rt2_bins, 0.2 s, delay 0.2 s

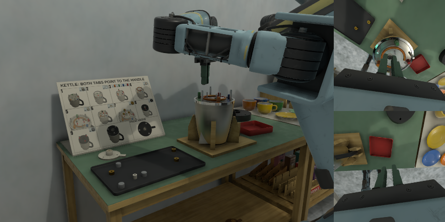R 393 -329 297, -1 0 -100, 1 -100 0, 16. L 478 32 267, -1 0 -100, 28 -96 0, 12. Base. Camera -159 874 395, 69 -68 -23, -70 -71 0

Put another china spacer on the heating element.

0 128 128 128 128 128 128 218 128 127 121 128 128 128 237 128 128 128
